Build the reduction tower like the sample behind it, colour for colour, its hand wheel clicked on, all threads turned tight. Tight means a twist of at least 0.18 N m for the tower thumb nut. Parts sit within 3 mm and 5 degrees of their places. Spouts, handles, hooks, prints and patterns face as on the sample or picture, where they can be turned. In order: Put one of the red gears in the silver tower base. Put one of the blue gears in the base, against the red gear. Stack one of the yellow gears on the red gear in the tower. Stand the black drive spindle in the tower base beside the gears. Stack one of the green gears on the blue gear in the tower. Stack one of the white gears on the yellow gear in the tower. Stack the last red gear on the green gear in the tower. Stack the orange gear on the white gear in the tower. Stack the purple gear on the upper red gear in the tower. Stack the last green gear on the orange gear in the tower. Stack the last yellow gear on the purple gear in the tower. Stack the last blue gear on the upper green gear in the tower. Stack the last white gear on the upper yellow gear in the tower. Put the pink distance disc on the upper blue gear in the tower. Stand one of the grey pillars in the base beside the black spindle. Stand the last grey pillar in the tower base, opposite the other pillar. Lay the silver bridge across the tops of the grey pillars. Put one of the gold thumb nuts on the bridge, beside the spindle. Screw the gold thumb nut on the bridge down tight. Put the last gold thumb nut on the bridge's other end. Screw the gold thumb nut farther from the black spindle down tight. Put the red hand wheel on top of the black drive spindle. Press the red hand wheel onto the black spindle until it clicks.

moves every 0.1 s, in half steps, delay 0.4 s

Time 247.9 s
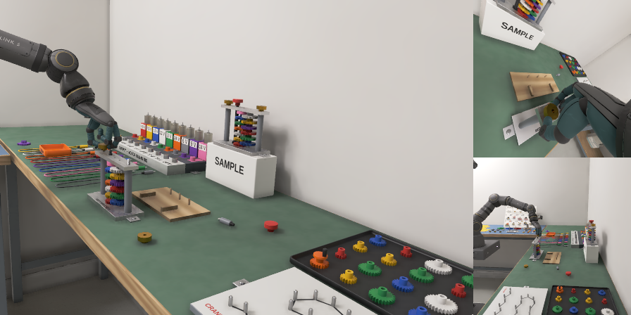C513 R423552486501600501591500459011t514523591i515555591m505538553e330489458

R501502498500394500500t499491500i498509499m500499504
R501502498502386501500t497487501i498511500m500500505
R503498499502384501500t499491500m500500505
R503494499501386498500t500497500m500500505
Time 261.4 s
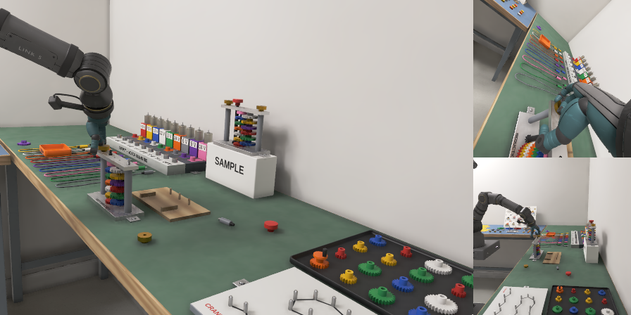C513 R421553481500600500486500599032t513509591i513570591m505537563e360482425

R520500497i499496499
R519500494i499495499
R519500494t500502499i500496500
R510500498t500504499i500497500
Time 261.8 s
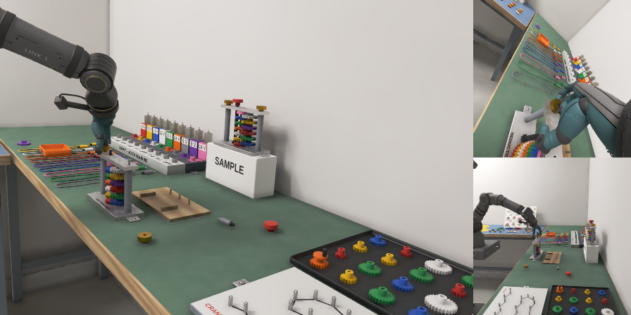C513 R423553483500600500486500599033t513509591i513573592m505537563e362484426

R501500503t500504500
R495498509t501505500
R493498510t500501500i500497500
R492498511t500502500i501495500m500500499
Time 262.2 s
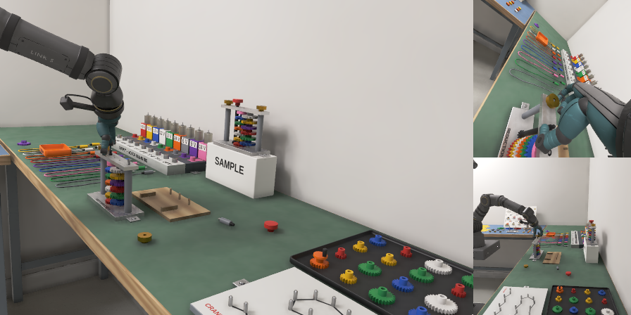C513 R426553482500600500486500599032t513510591i512572592m505537563e364486426

R494498512t500504499i501493499m500500497
R494498512i501494498
R494498512t501505499i501494498m500500497
R492498511t501504499m500500497
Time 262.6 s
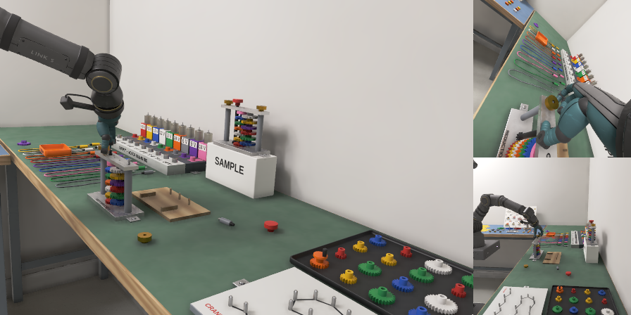C513 R426553484500600500487500599026t513514591i513570592m505537563e364486427

R494498511i500497500
Rt500503500i500497500m500500497
Rt500496502i500501502m500500505
Rt500495502m500500505
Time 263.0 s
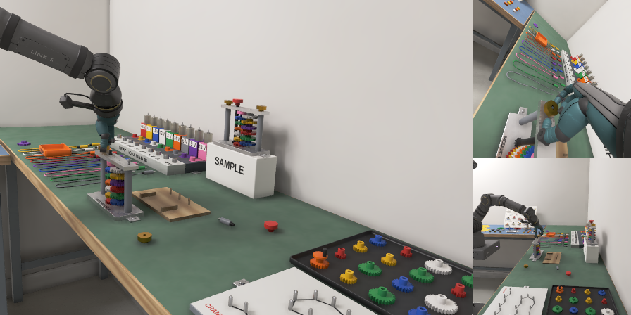C513 R424553486500600500486500599018t514519590i514562590m505537559e363485427

Rt500494501m500500505
R500500500t500498500
Rt500505500i500496500
R499500502t501511500i501490500
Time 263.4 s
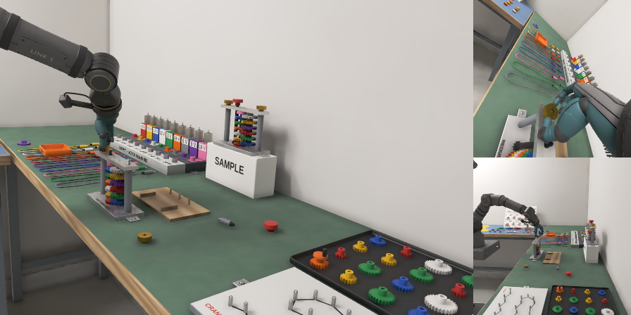C513 R424553487500600500486500599017t514519590i514561591m505536559e363485428

Rt500504499i500497499
Rt500508496i501493496m500500498
Rt501515493i502488492m500500497
Rt502519492i503485492
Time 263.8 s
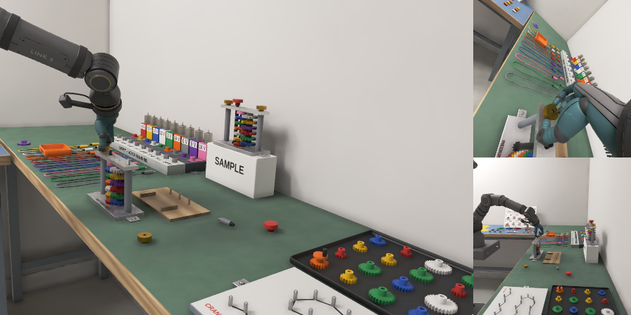C513 R424553487500600500486500599017t514518591i514559592m505537562e363485428

Rm500500497
Rt503520491i504482491
Rm500500497
hold
Rm500500497
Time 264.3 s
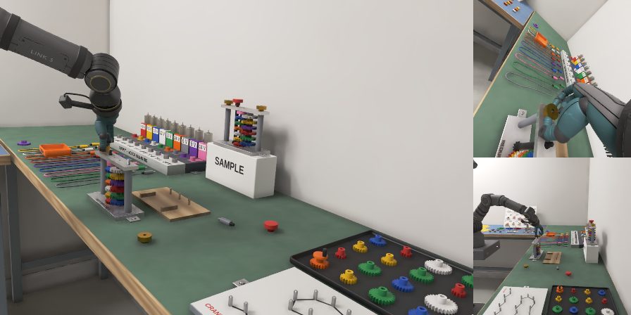C513 R424553487500600500486500599011t514522590i515555590m505537560e363485428

hold
R499500502500504500500
R499500502500518500500m500501498
R499500502497534501500
R499500502497554501500
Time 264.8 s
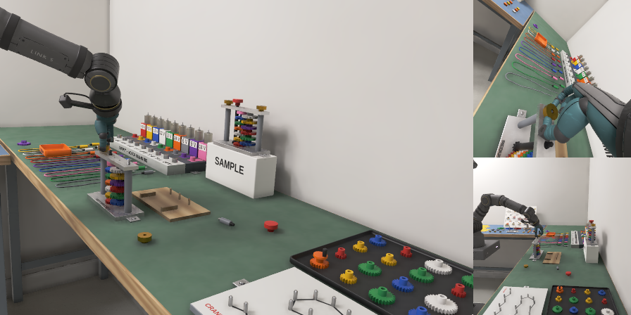C513 R424553487500600500486500599011t514522591i514555591m505537556e363485428

R499500502500570500500
R499500502500580500500
R499500502500582500500
R499500502500582500500
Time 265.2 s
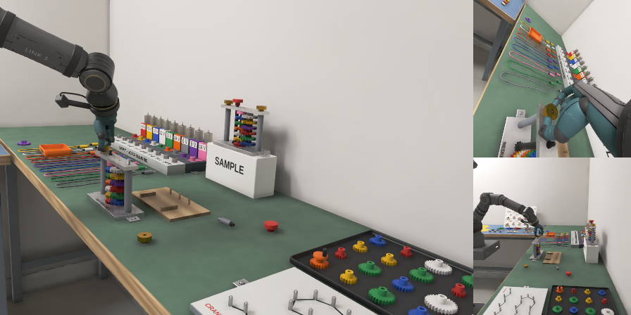C513 R424553487500600500499500600011t514522591i514555591m505538553e361484427

R500502500497584501500
R500502500497584501500
R500502500499584502500e447496549
R500502500500582500500
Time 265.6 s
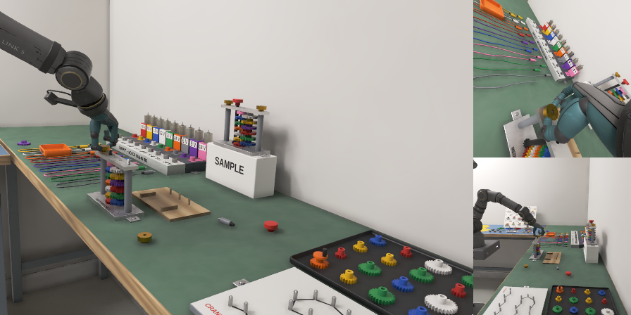C513 R424553487500600500546500589012t513522591i514555591m505538553e352478427

R500502500500582500500
R500500500500500500500
Rt509520490i503484492m500500499
R504498497
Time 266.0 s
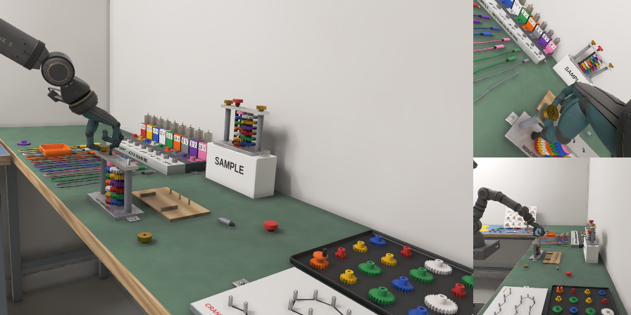C513 R424553487499600500583501555011t510523590i515554590m505538553e343475432

hold
hold
R501500503500502500500
R502500505500516500500t507519490i501484491
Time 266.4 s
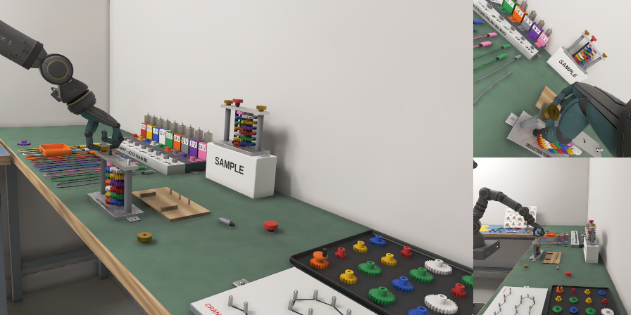C513 R424553487499600500587501549010t510523590i516554590m505538553e340475435

R502500505500532500500
R502502505500552500500
R502500505498566499500
R502500501500488500500
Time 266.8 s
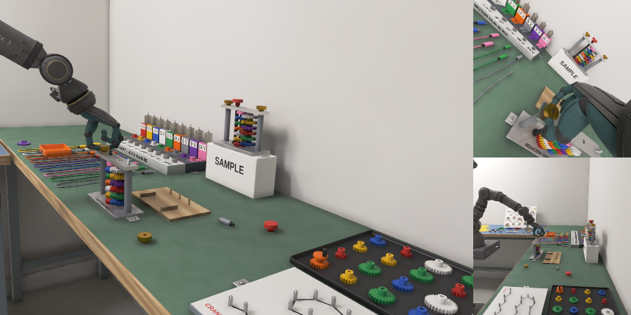C513 R424553486499600500587501550010t511524590i517554591m505538552e341475435

Rt511519490
hold
hold
hold
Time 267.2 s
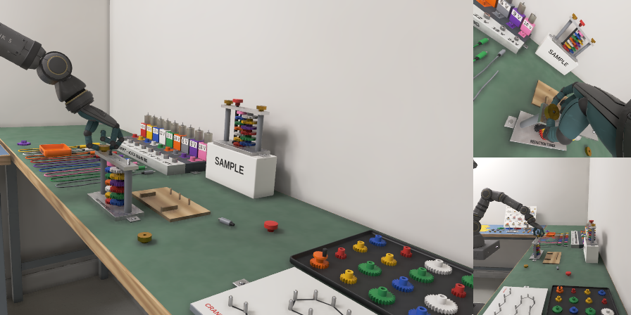C513 R423553487499600500597501523009t508524590i516554590m505538552e336477441

Rt506513494i501489495
R501498503t501503499i500497499
Rt500499500i500500501
Rt500498500i500501500
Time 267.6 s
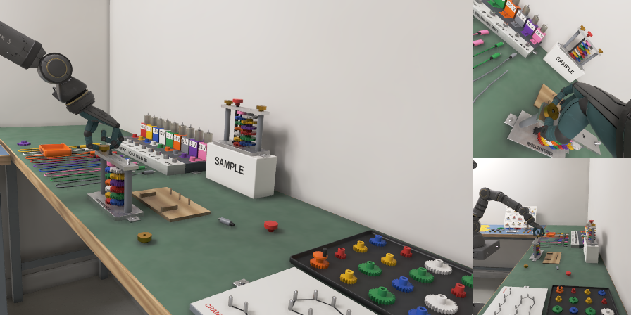C513 R424553486499600500591501542010t512523590i516554590m505538552e339475436

Rt500498499i500501499
Rt501498499i500502499
Rt501495500i499505500m500499502
Rt503495500m500499506
Rt503496500i498504501m500498506
Rt502499500m500499506
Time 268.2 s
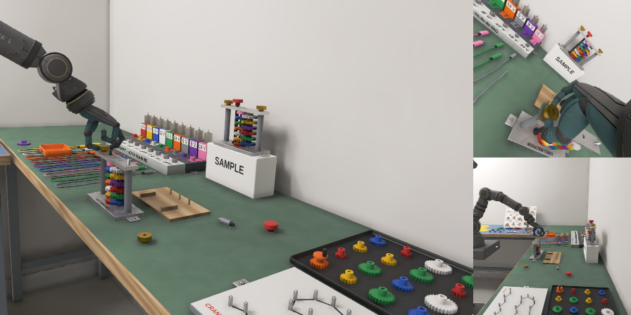C513 R423553487499600500591501541014t510521591i516557591m505538552e339475437

Rm500500505
hold
R502500496t500501500m500501502
hold
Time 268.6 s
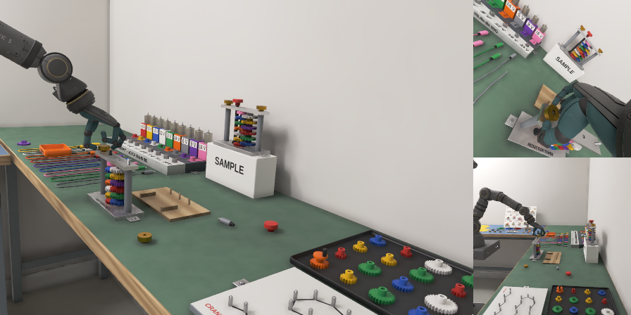C513 R423553487499600500591501541020t513516590i515561591m505536557e339476437

hold
hold
R503500499t500503500i500497500
R504500500499500497500t501508500i501492500
